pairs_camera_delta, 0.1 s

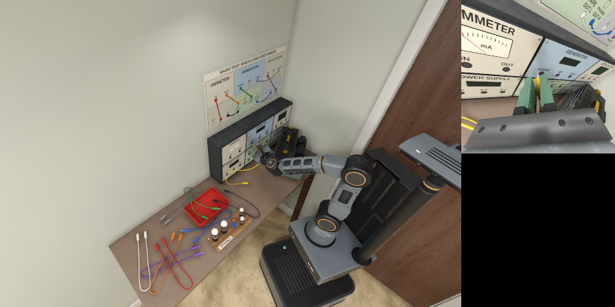R 139 -29 1198, -37 -49 79, 69 -71 -12, 11. Base. Camera 1039, 1 -73 -68

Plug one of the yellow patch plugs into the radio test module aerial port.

position x=+18 y=+21 z=+67 rotation rx=-2.6 ry=+9.7 rz=-6.3 grip=-10 | base forward=+0 left=+0 turn_left=+0.0
